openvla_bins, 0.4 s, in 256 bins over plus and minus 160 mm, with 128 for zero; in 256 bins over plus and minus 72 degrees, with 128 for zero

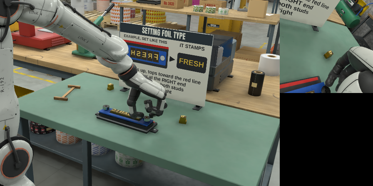R 24 93 1151, -5 93 37, 96 -6 27, 6, tips 24 47 154, 25 87 156, 9 61 99, -14 57 88, -30 57 79. Base. Camera 553, 4 -93 -37

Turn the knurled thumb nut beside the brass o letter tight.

126 129 128 125 191 154 0 128 131 127 129 125 127 128 129 126 128 129 126 128 129 126 128 128 128
